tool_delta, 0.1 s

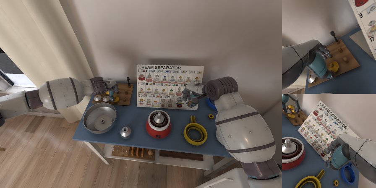R 237 624 460, 0 100 0, -24 1 97, 26, tips 21 35 153, 34 82 154, 9 81 154. L -238 738 627, 0 100 2, -7 2 -100, 60, tips 21 -17 153, 34 -97 154, 9 -98 155. Base. Camera 810, -4 76 65, 100 6 0

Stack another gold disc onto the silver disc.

R500500500500500500501t500500499i500501500m500501500 L500500503500500500499t500500500i500500500m500500500 B500500500
